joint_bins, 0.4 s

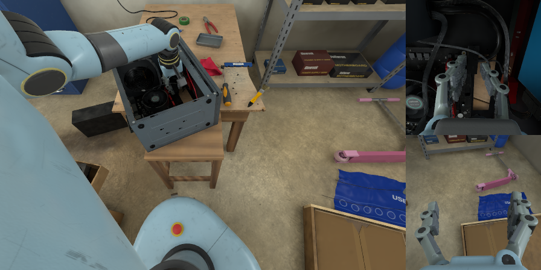R joints -3 13 95 36 -29 138, 526 -268 613, 83 21 -52, 36 -91 21, 104. L joints 10 27 69 22 -69 62, 415 485 487, 9 11 -99, 94 -34 5, 24. Torso joints 323. Camera 127 47 979, 36 36 -86, 70 -71 0

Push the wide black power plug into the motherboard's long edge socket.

128 128 128 128 128 128 255 127 129 131 128 126 129 60 128
